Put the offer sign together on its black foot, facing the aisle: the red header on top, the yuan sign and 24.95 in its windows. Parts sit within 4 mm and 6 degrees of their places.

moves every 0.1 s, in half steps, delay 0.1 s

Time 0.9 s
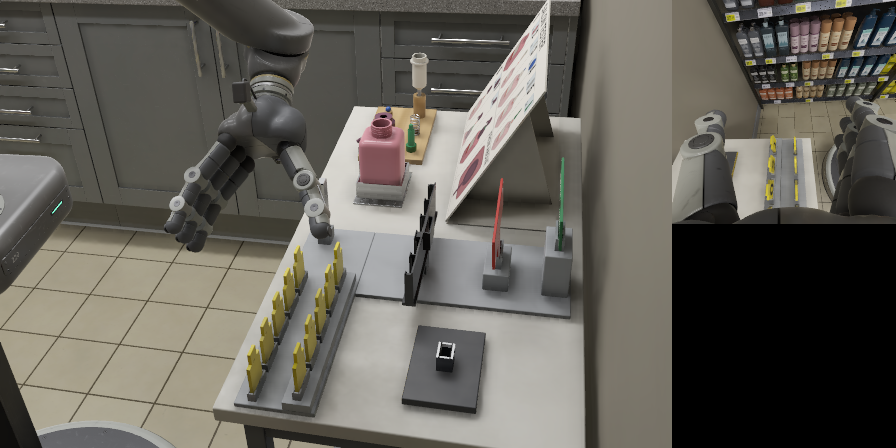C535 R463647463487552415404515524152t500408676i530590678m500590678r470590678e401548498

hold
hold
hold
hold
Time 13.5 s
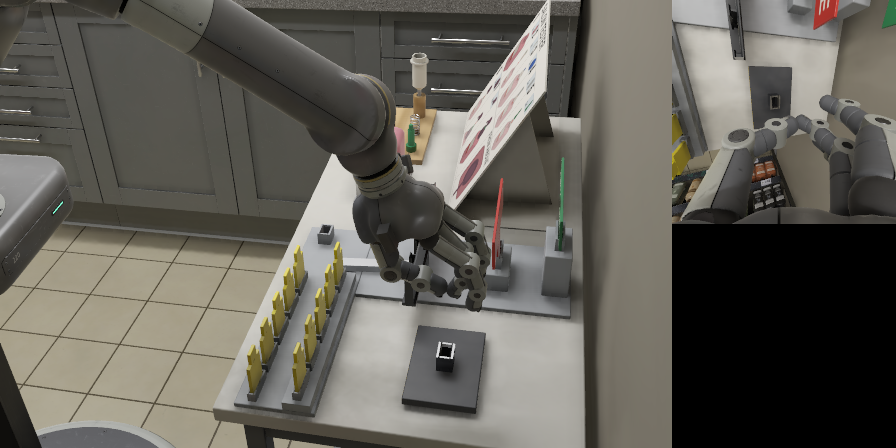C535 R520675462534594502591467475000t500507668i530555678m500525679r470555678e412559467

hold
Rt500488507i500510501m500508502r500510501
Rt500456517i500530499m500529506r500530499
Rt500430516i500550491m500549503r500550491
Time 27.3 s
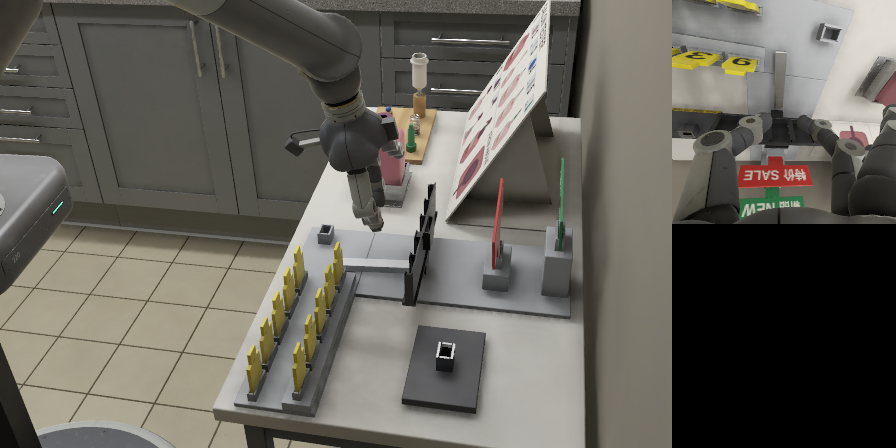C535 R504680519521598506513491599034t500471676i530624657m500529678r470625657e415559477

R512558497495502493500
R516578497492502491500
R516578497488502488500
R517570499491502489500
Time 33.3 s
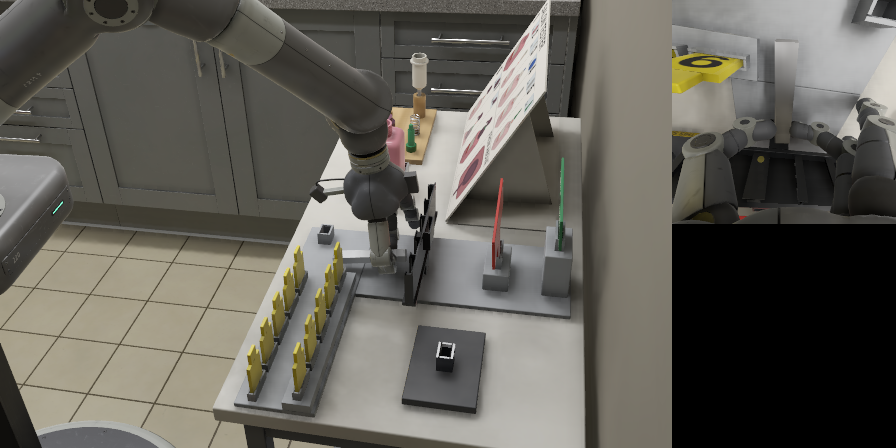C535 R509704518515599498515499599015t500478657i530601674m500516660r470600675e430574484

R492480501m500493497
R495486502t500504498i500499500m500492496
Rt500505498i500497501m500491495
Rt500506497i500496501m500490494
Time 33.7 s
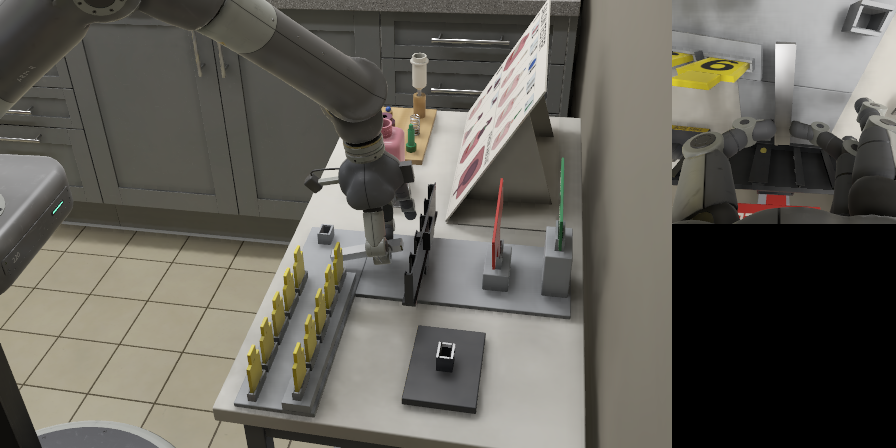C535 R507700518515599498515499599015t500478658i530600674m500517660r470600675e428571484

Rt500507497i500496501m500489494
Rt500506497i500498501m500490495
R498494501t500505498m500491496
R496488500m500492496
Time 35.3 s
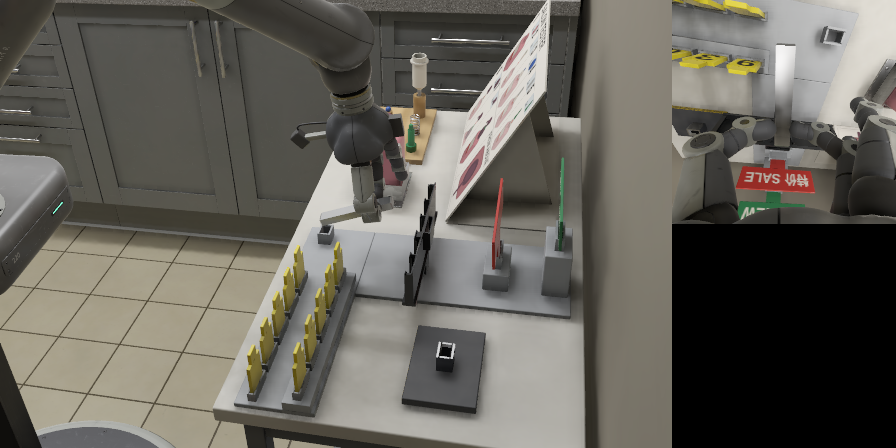C535 R504680519515599498515499599015t500478658i530595676m500517660r470600675e418560482

hold
hold
R500530500
R500558500
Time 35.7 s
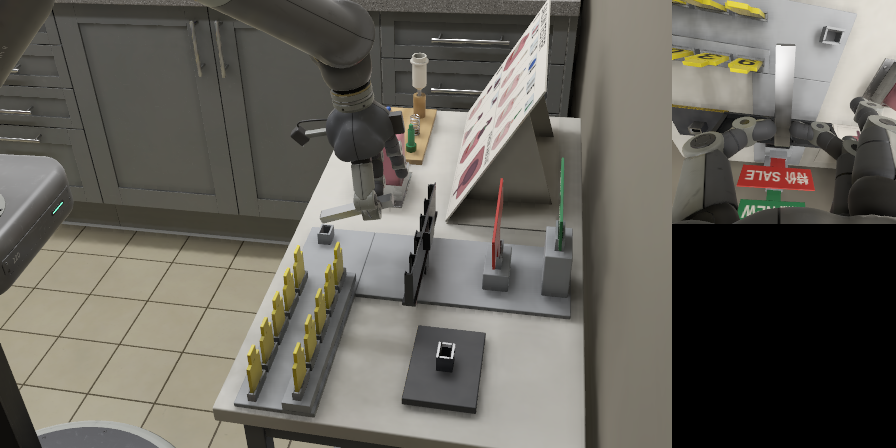C535 R504679519515599498515499599015t500478658i530595676m500517660r470600675e417560482

R500564500
R500548500
R497524499
R497506499
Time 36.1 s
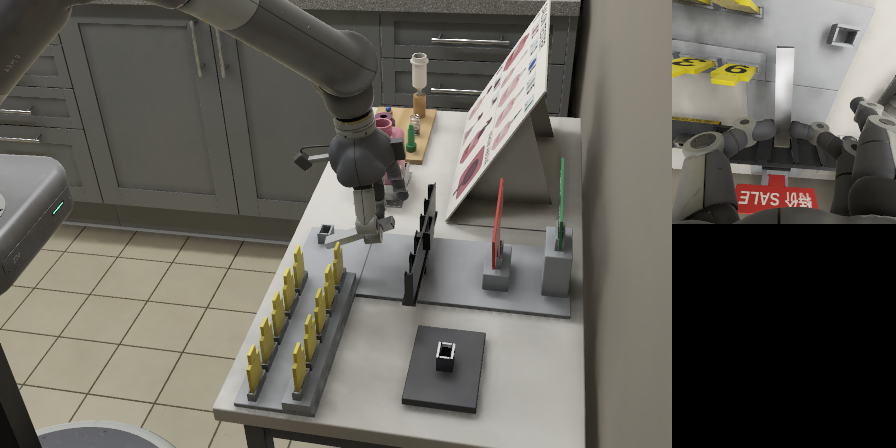C535 R504691519515599498515499599015t500478658i530595676m500516660r470600675e423565483

Rt500503499
R500500500i500502499m500497499r500501499
Rt500502500i500507496r500504497
Ri500510495r500506496
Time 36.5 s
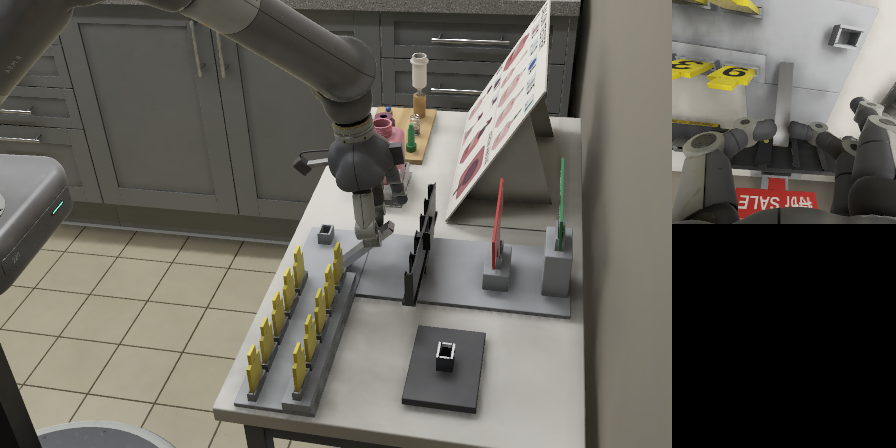C535 R504692519515599498515499599013t500479657i530595676m500515659r470600675e423565483

Ri500511494r500507496
Ri500508496r500506496
hold
Rt500502499i500503498r500503498
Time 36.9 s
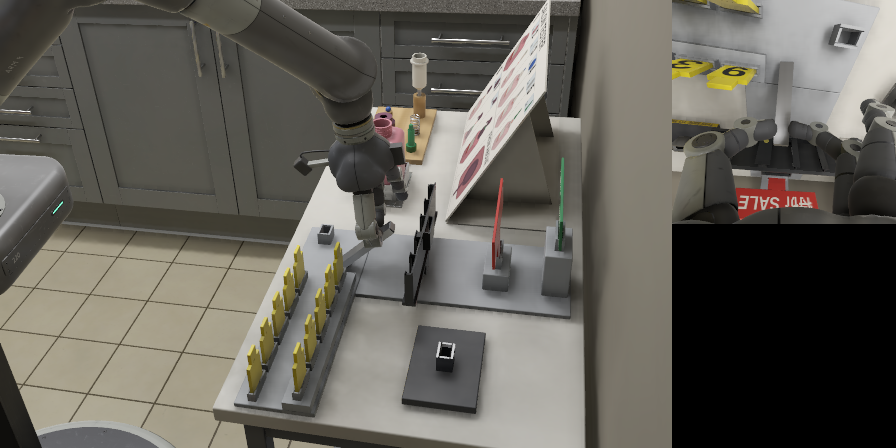C535 R504692519515599498515499599013t500479658i530607670m500515660r470607670e423566483

hold
hold
Rt500503499m500496499
R500498500498500496500i500498501r500498501
R498494501498500486500i500496502m500495498r500496502
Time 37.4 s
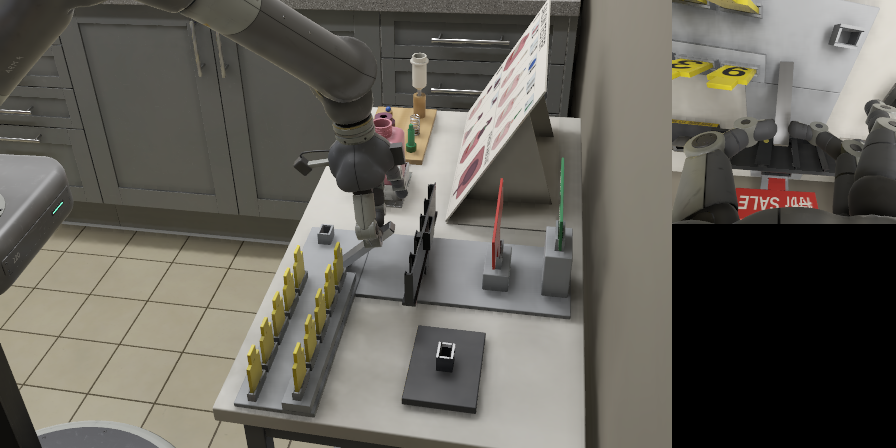C535 R504692519515599498515499599013t500479658i530610668m500515660r470610668e423566483

R496488500495500474500i500495503r500495503
R496486500495500467500t500504498i500496503m500494497r500496503
R496486502495500467500i500494503m500493497r500494503
R496488500496500471500t500505497i500493504m500492496r500493504
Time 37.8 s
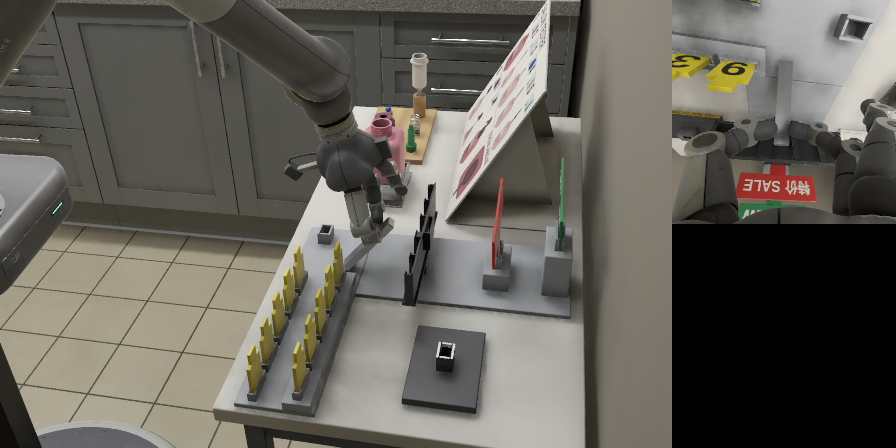C535 R504690519532595495515500599012t500480658i530605671m500515660r470605671e417559489

R496490500497500473500i500493503r500493503
R497492499496500476500t500507497i500495503m500490495r500495503
R499492503496500482500r500496502
R499492503498500486500i500498501m500489494
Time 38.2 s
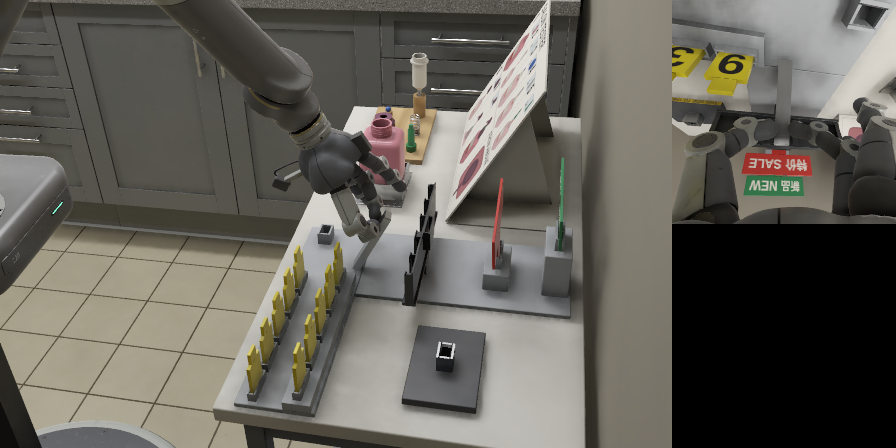C535 R504688519550586493515499599012t500480658i530597675m500515660r470598675e409553503

R497492497496502486500t500506497i500498501m500491495r500498501e486496532
R497492499496502486500t500504498m500494497e489496520
R497494499497502484500m500493496e495498504
R498492501498500481500t500503498i500502499m500495497r500502499
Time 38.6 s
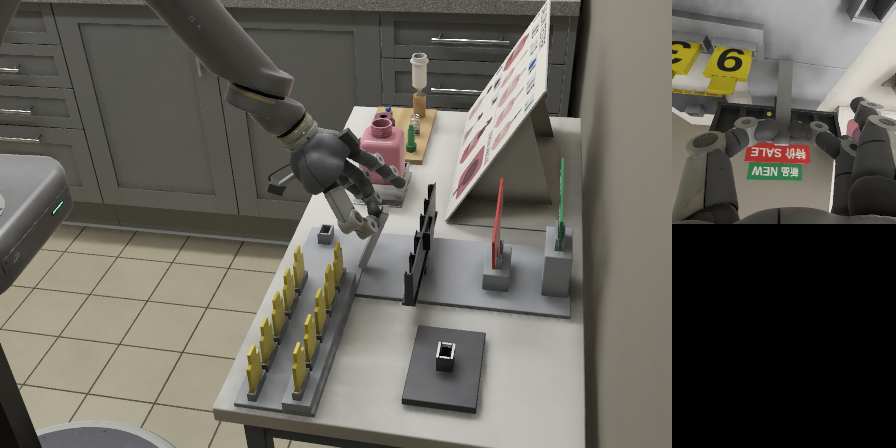C535 R504686519559580491515500599012t500480658i530595676m500515661r470595676e405552511

R500488500497500479500i500504498r500504498
R500488500496500476500i500505497r500506497
R497488503495500469500i500505497
R497490503496498476500m500494497
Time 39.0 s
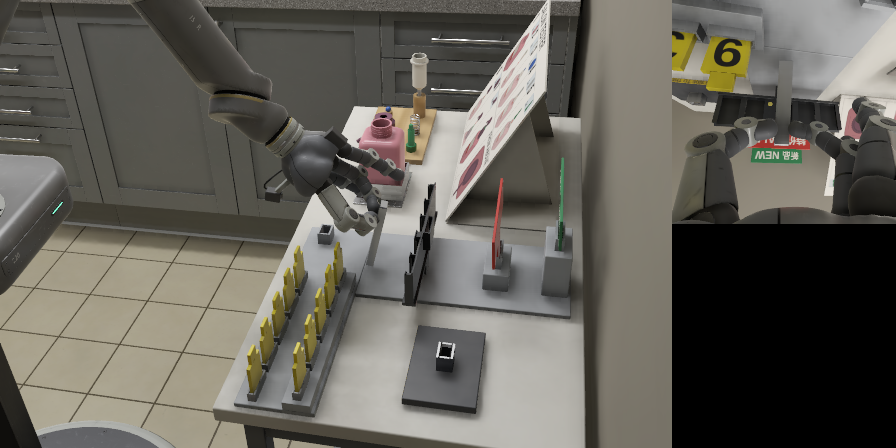C535 R503684519571570489515500599012t500480658i530598675m500515660r470598675e406552508

Rt500504498i500500501m500493497r500499500
R500498500499500498500t500505497i500497502m500492496r500497501
Ri500495502m500491495r500496502
Rt500506497m500490495r500497502
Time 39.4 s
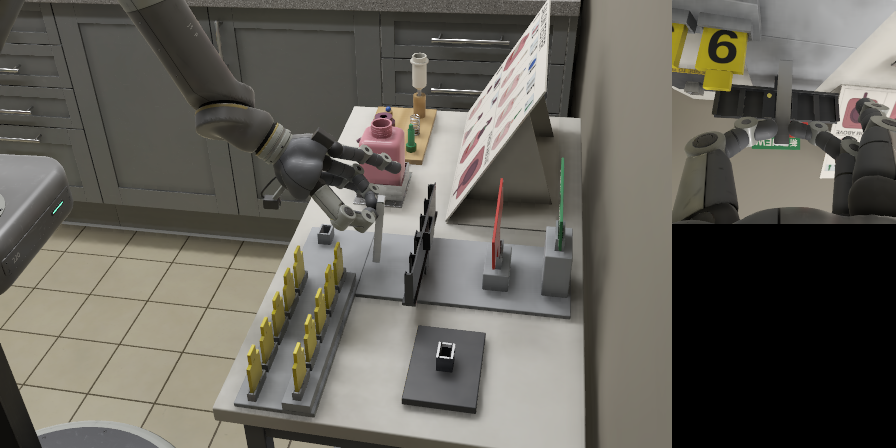C535 R503683519578562489515500599012t500480658i530600674m500515661r470599674e407553508

R498494486t500507496i500497501m500489494
R493486464r500498501
R491476445
R489472435502502499500
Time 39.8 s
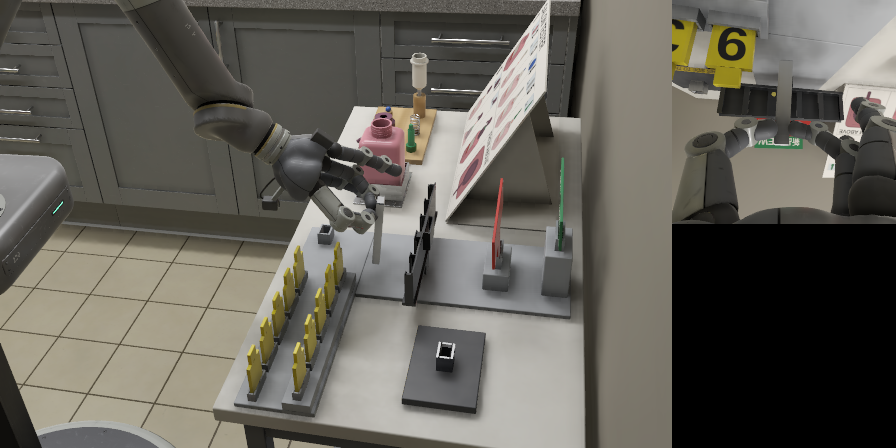C535 R503681516578562488515500599012t500480658i530595676m500515661r470596676e406551506

R489472430502504499500
R490476428500504500500
R491476425498506501500
R491480425500506500500
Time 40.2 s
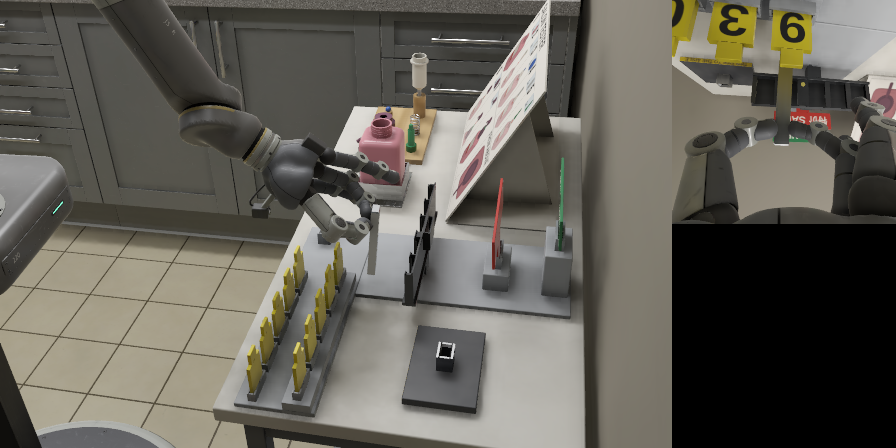C535 R501675501578562487517499599012t500480658i530595676m500515661r470595676e399547498

R496484430500506500500
R500488435500506500500
R503490437500506500500e493498468
R513490435500506500500e500502454
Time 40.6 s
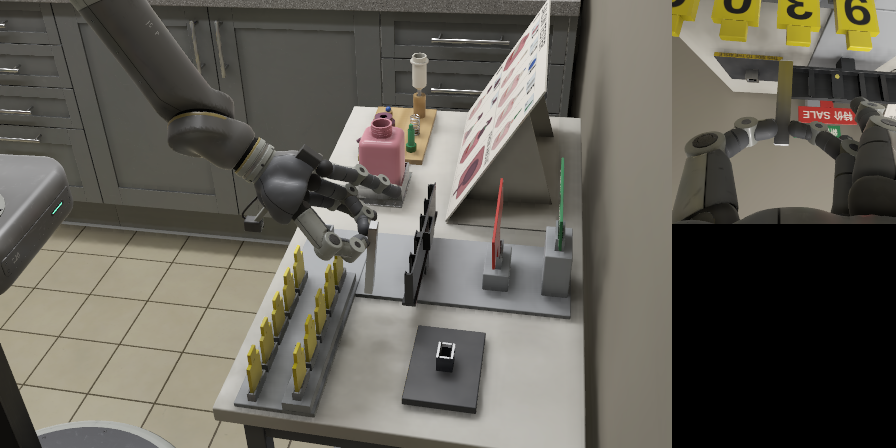C535 R499672485577562484521499598012t500480658i530595676m500515661r470595676e395545492

R528490433500506500500e507506451
R543494440500506500500e517514458
R555498450e526520460
R562500458500502500500e533524460
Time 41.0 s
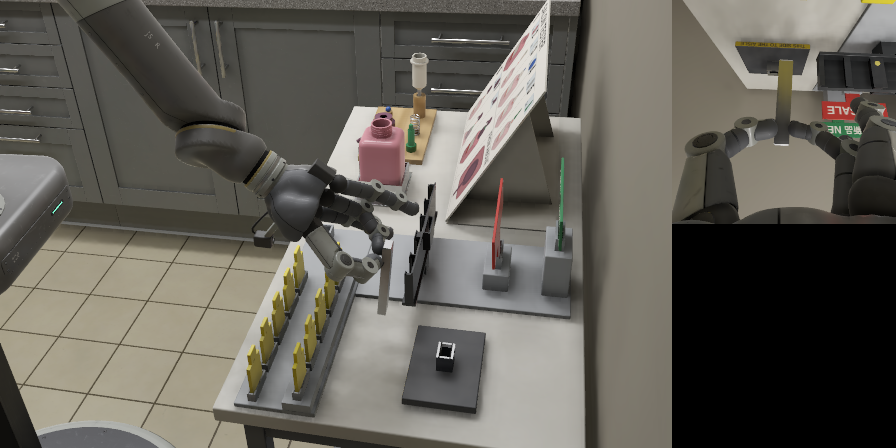C535 R505670471576562480525499597012t500480658i530595676m500515661r470595676e397546482

R566504462500502500500e536528462
R564512468499502498500e540534461
R557518475e539534465
R538524483
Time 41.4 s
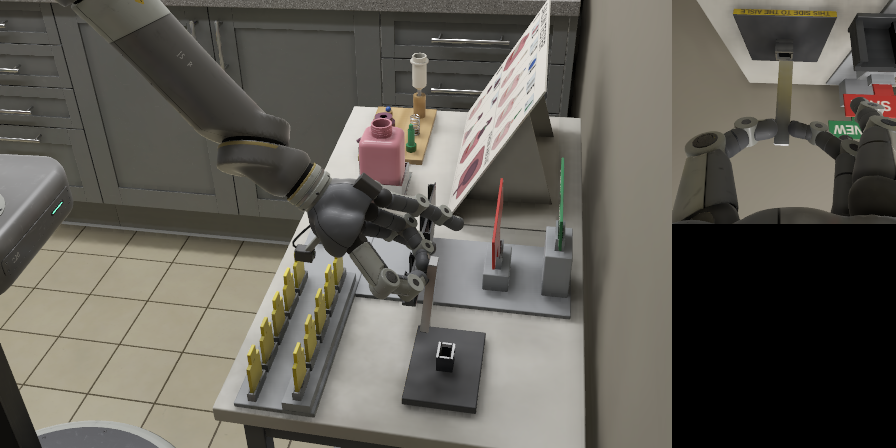C535 R519671462576562479527500596012t500480658i530595676m500515661r470595676e405552474

R521526493
R508516499
R500504500500500500500
R498498501
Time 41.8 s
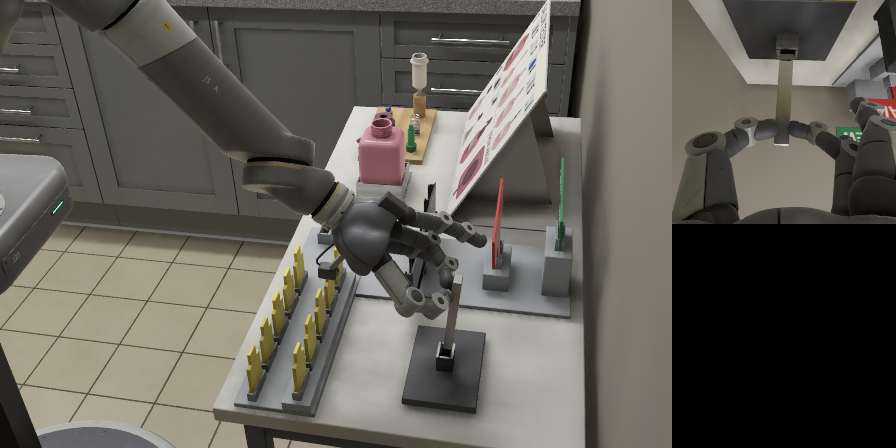C535 R525676460576562479527499596012t500480658i530595676m500515661r470595676e410557470

hold
R500502500
R501508502
R502514504
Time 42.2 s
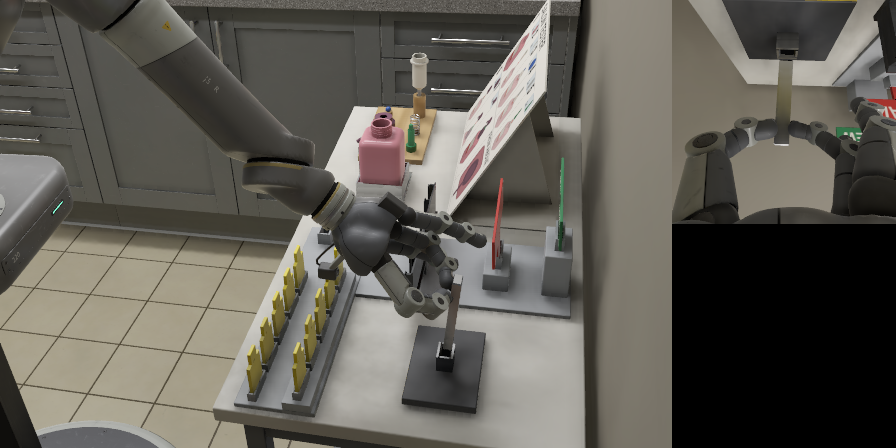C535 R525676460576562479527499596012t500480658i530595676m500515661r470595676e410557470

R502516504
R500516500
R499514498
R498514501
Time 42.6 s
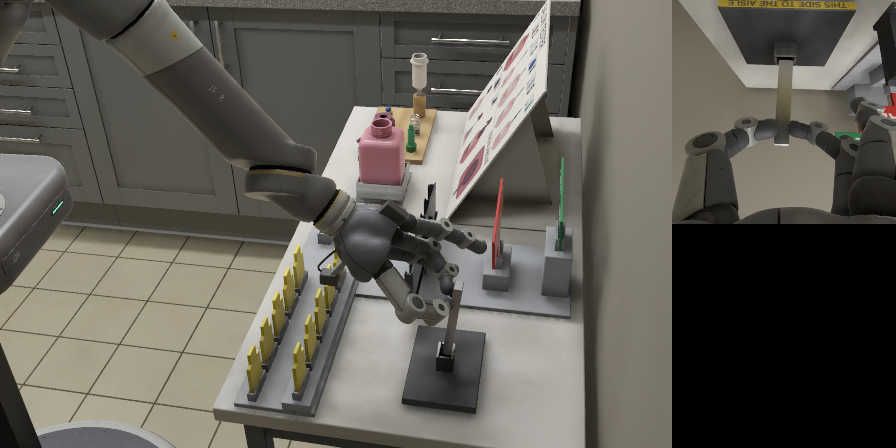C535 R526680461576562479527500596012t500480658i530595676m500515661r470595676e413559469

R495512504
R495512502
R495512502
R496512502
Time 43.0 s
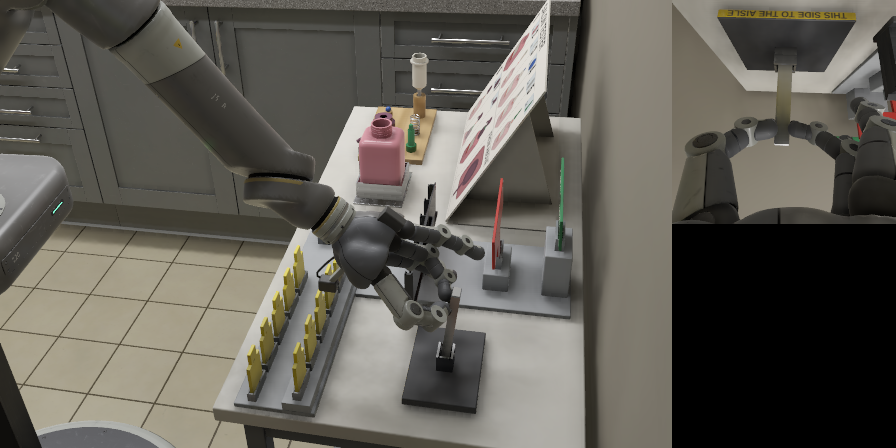C535 R525682461576561479527500596012t500480658i530595676m500515660r470595676e414561468

hold
R498504501
hold
hold
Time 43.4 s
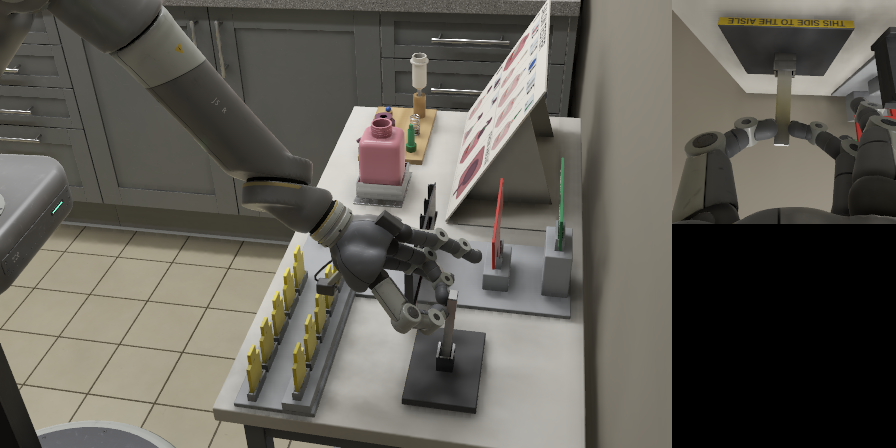C535 R524684461576561479527500596012t500480658i530595676m500515660r470595676e414561467

Rt500506497m500492496
Rt500497507i500499501m500497502r500499501
Rt500474519i500497501m500527519r500498501
Rt500444521i500496502m500552523r500496502
R502500499t500436511m500565514
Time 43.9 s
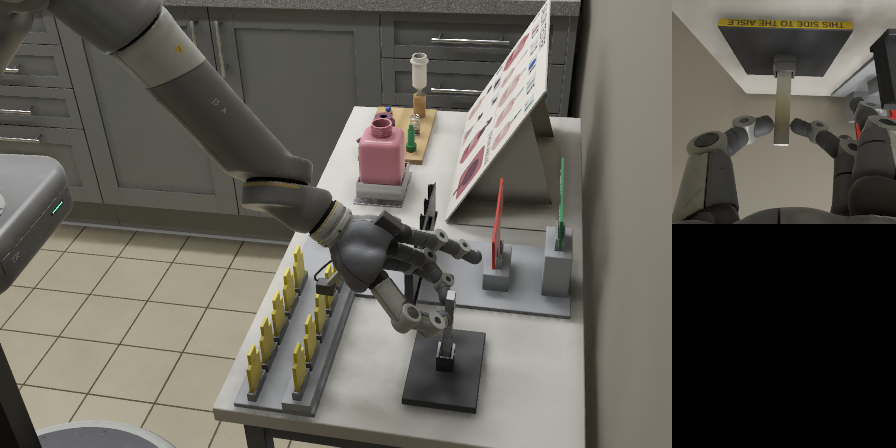C535 R524684461576562479527500596037t500467671i530593677m500527674r470594677e414561467

Rt500451500i500498501m500549500
Rt500473495m500528495
Rm500513496
Rt500495498
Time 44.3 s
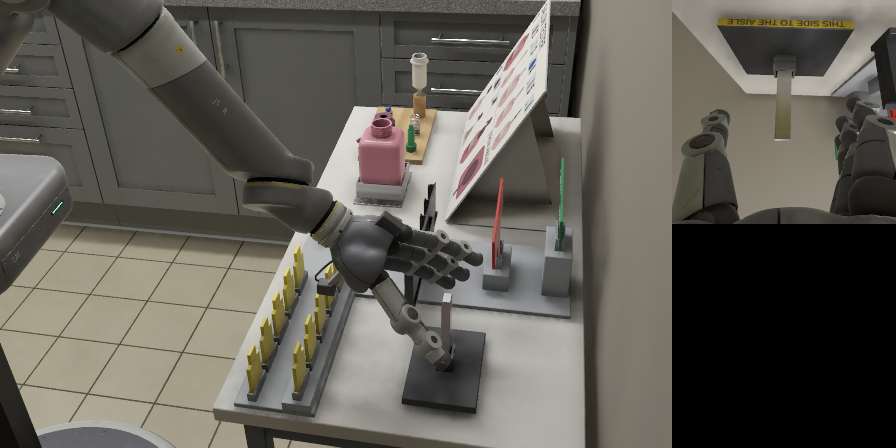C535 R524684461576562479527499596152t500410677i530591678m500587680r470591678e414561467

Rt500498499m500502499
hold
hold
hold
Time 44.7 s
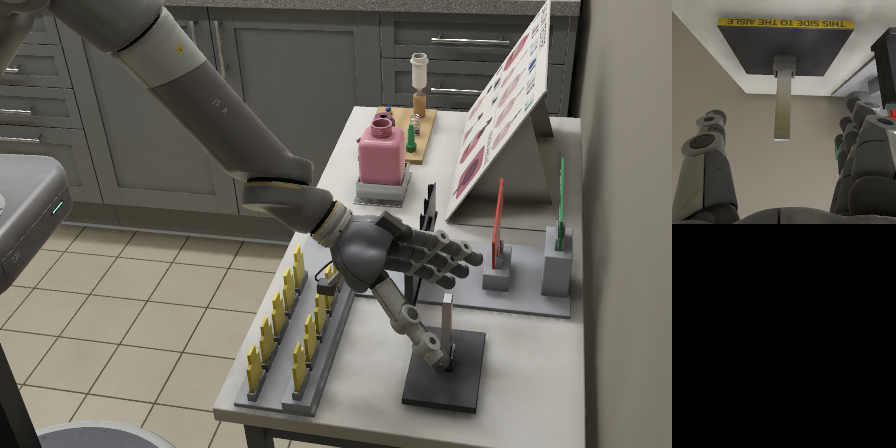C535 R524684461576562479527499596152t500408676i530591678m500590678r470591678e414561467

hold
hold
hold
hold
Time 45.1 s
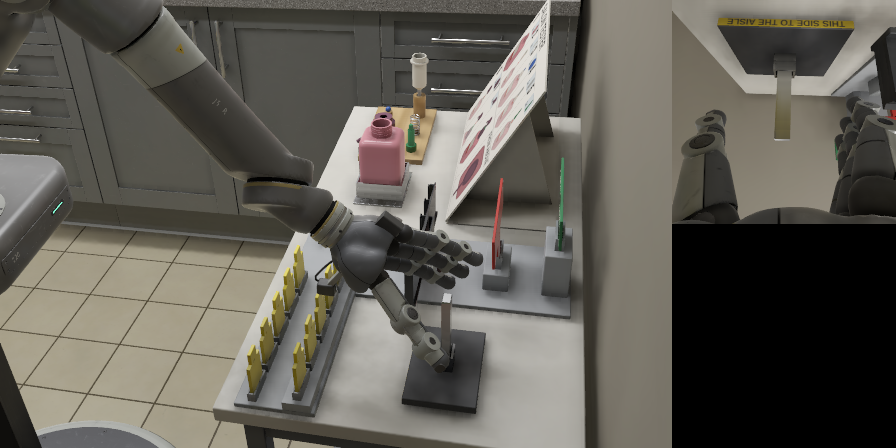C535 R524684461576562479527499596152t500408676i530591678m500590678r470591678e414561467

R500494500t500501500i500499500m500499500r500499500
R496468502t500509500i500490500m500491500r500490500
R493440503504504500500t500511500i500488500m500488500r500488500
R491434510512514503500t500510499i500489499m500490499r500490499
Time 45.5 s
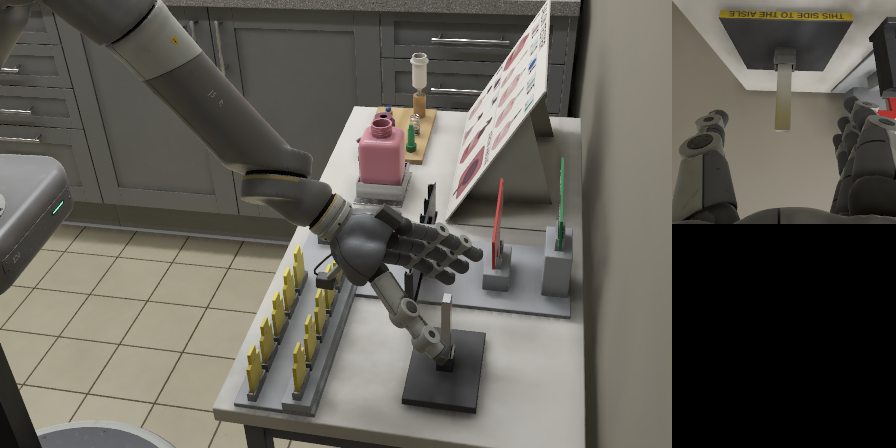C535 R524679461576562479527499596148t500413677i530584678m500584679r470584679e413559468

R493444518518522505500t500508499i500489500m500490499r500490499
R496460526519522505500t500507499i500488500m500489499r500489499e478470571
R495470528519522505500t500507500i500487500m500488500r500488500e485480570
R497478528518522505500t500507500i500488500m500488500r500488500
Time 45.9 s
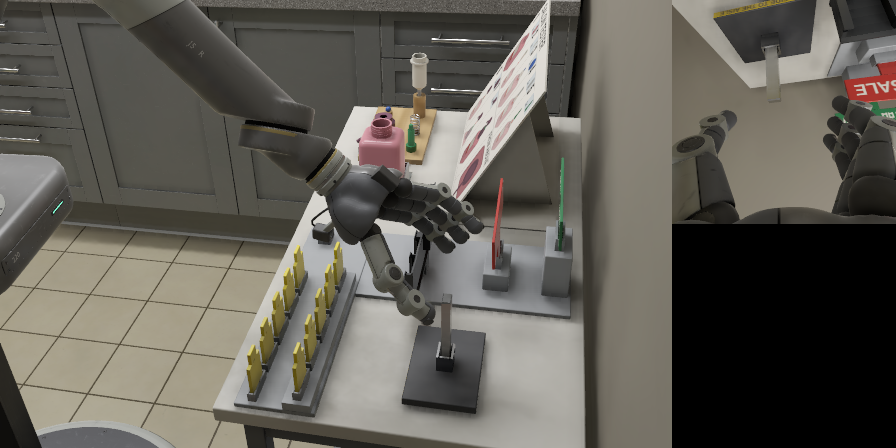C535 R522668465571567477542488590123t500423676i530569678m500570678r470570678e405551480

R498484529518520505500t500508500i500488500m500487500r500487500
R500488530517520504500t500508499i500495500m500495500r500490500
R498492531519522503500t500509499i500495500m500495500
R497494534521526504500t500509500i500497500m500496500r500497500
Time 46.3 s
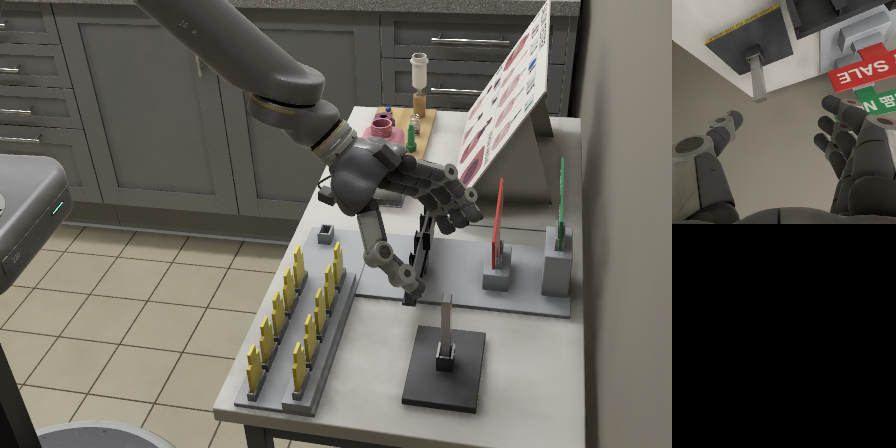C535 R522665472565572475555477580103t500432676i530558678m500558678r470557678e403549490

R496494537524528505500t500510500i500497500
R497496538525526507500t500505501i500496500m500496500r500496500
R497498538525526507500t500502500i500499500m500499500r500499500
R497498538525528507500i500499500m500499500r500499500
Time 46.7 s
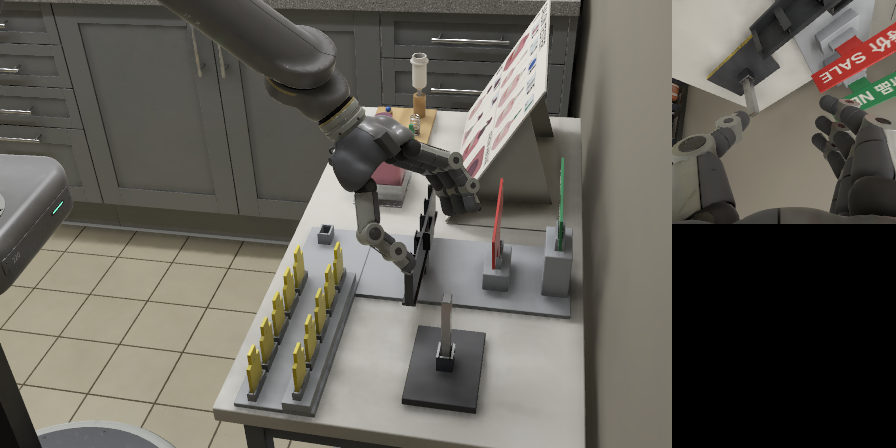C535 R521664480557578476571467562090t500440676i530554678m500554678r470554678e403549489

R498500540524528505500t500510500i500495500m500495500r500496500
R497502538524526505500t500503500i500501500m500501500r500501500
R497502538524526505500
R499500538524526505500
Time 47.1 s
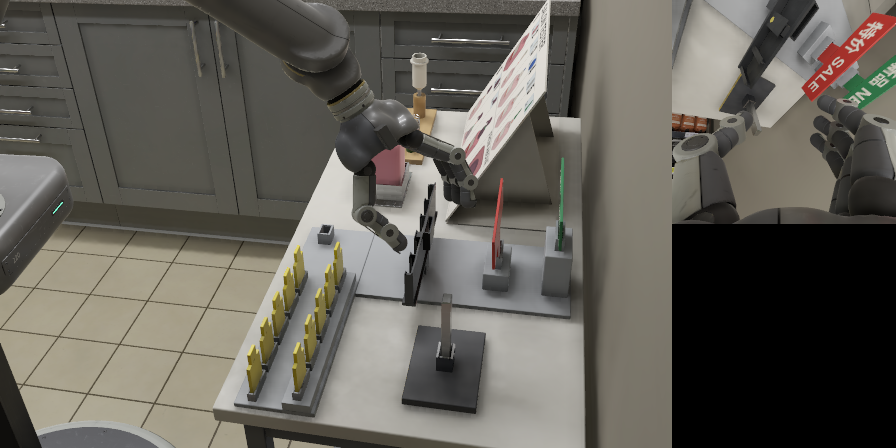C535 R520664489549585480583461539084t500445676i530553678m500553678r470552678e405550488

R501502541524526505500i500501500
R498504540523526507500
R496506541523526507500
R499508542524526505500
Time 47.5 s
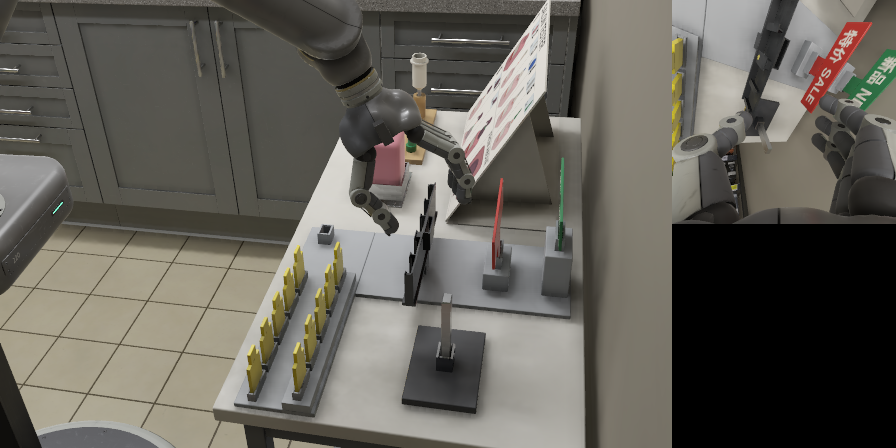C535 R520665498542590486591460514087t500444676i530554678m500554678r470554678e408552488

R498512545524526505500
R497514547524526505500
R496520550523526503500
R495528554520522502500
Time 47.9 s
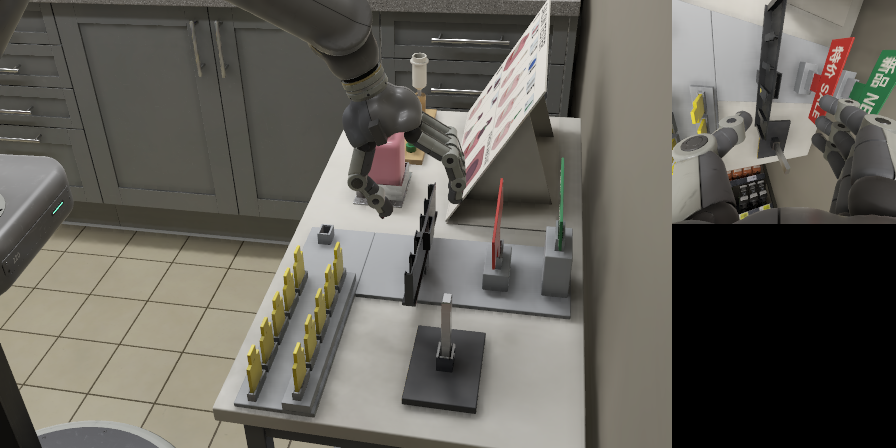C535 R519668509537593494592463488088t500444676i530554678m500555678r470554678e411554489

R496538545514516503500
R496544526
R497536508
R498516501
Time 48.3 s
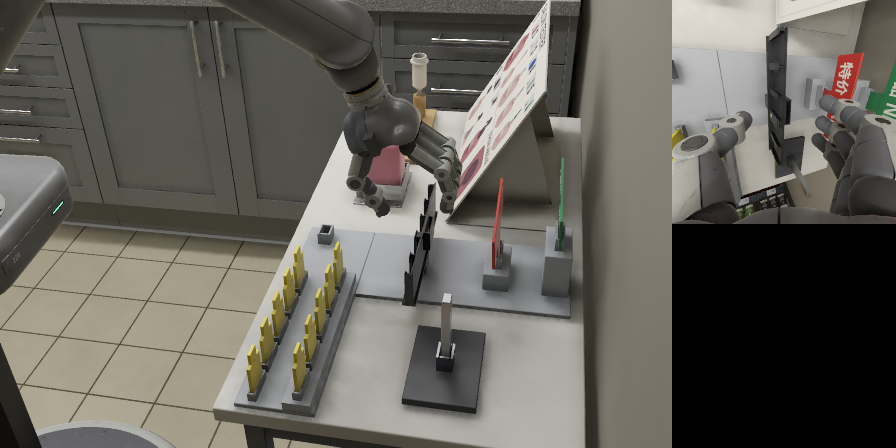C535 R518676517535594498591466476088t500444676i530554678m500555678r470554678e415557491

hold
hold
hold
Rt500521500m500490500
Rt500518501
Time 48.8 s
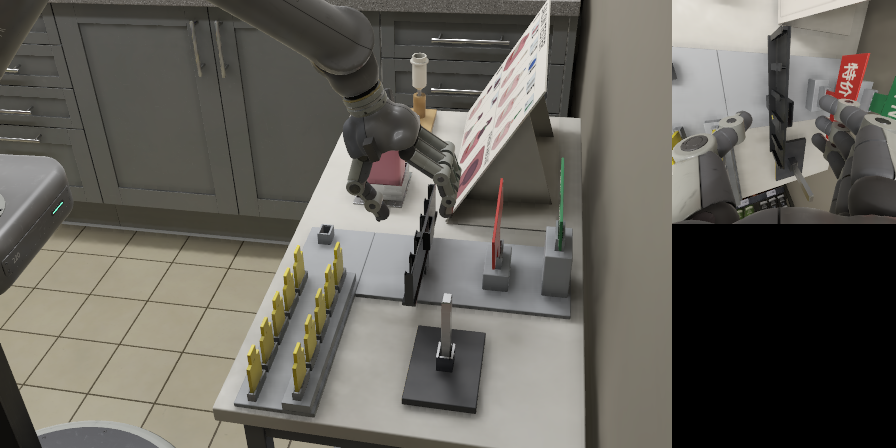C535 R518677517535594499591466476088t500444676i530554678m500555678r470554678e415558492

Rt500520500
Rt500518499
Rt500518498
Rt500517498
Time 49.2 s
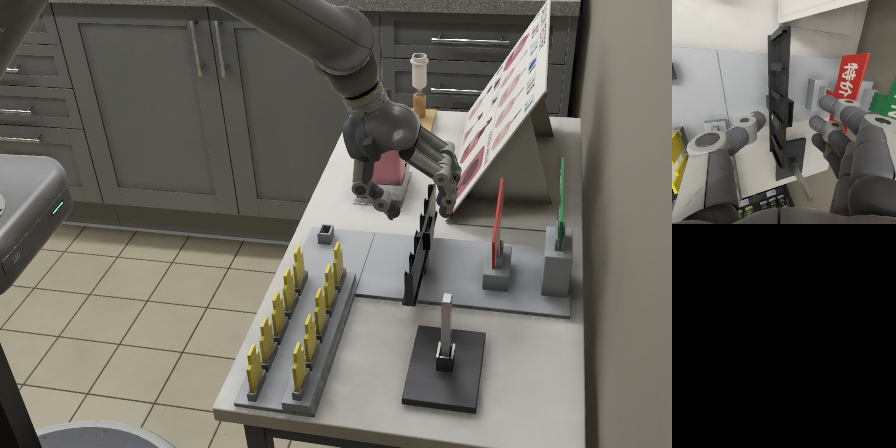C535 R518677517535594499591466476057t500465677i530554678m500545678r470554678e415558492

Rt500517497
Rt500516497
Rt500516497
hold
